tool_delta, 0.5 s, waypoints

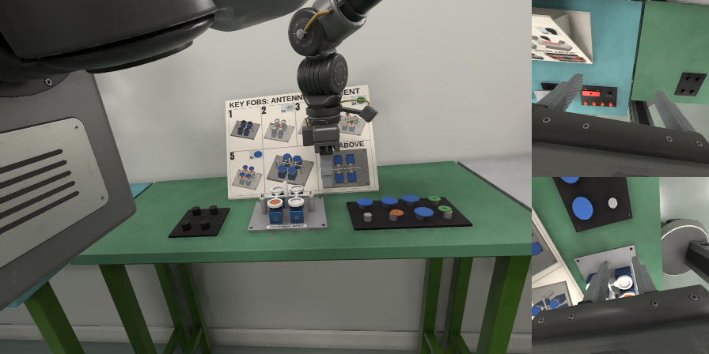R 103 237 566, 0 100 0, -13 0 -99, 36. L -555 3 813, 0 100 0, 96 0 -28, 110. Base. Camera 348, -4 36 93, 99 12 0

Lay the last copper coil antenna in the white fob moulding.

R636507548500500500500 L500500500500500500500 B500500500
